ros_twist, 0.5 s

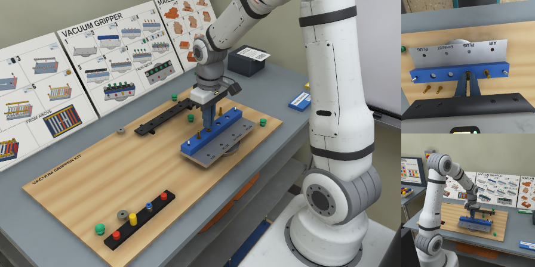R 470 -115 93, 0 0 -100, 0 100 0, 6. Base. Camera -35 549 680, 50 -62 -60, -78 -63 1

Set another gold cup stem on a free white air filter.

twist: {linear: {x: 0.000, y: 0.000, z: -0.006}, angular: {x: 0.01, y: -0.01, z: 0.00}}
gripper: {position: 0.018}
cmd_vel: {linear: {x: 0.000, y: 0.000}, angular: {z: 0.000}}
